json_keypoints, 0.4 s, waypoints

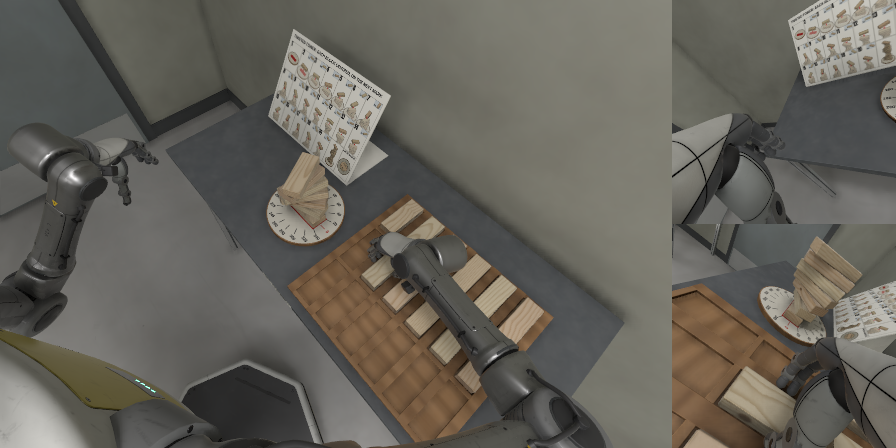R 571 -265 758, 0 0 -100, 46 89 0, 52, tips 13 17 134, 26 85 136, 7 85 136, -11 43 71. L 476 336 949, -1 0 -100, -97 -26 1, 104, tips 9 10 133, 25 -112 135, 6 -113 135, -11 -113 131. Base. Camera 175 -276 1587, 48 19 -86, 37 -93 1
{"right": {"points": [571.4, -265.2, 877.8, 554.4, -297.3, 757.9, 587.3, -233.2, 757.7], "thumb": [13.0, 16.7, 133.9], "index": [25.8, 85.2, 135.7], "middle": [6.7, 84.8, 135.5], "ring": [-10.6, 43.5, 71.1]}, "left": {"points": [476.8, 335.9, 1069.0, 416.2, 319.6, 949.5, 535.7, 351.7, 948.5], "thumb": [8.8, 9.9, 133.1], "index": [24.9, -112.5, 134.8], "middle": [6.5, -112.6, 135.3], "ring": [-11.4, -113.3, 131.3]}, "base": [0.0, 0.0, 0.000]}

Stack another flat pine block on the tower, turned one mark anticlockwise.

{"right": {"points": [570.6, -264.5, 869.7, 558.6, -287.5, 749.8, 582.0, -241.9, 749.7], "thumb": [14.3, 34.2, 131.9], "index": [24.8, 74.8, 134.7], "middle": [6.7, 74.7, 133.6], "ring": [-10.6, 43.5, 69.2]}, "left": {"points": [476.6, 336.0, 1069.1, 416.0, 319.6, 949.6, 535.5, 351.6, 948.6]}, "base": [-0.1, 0.0, 0.000]}
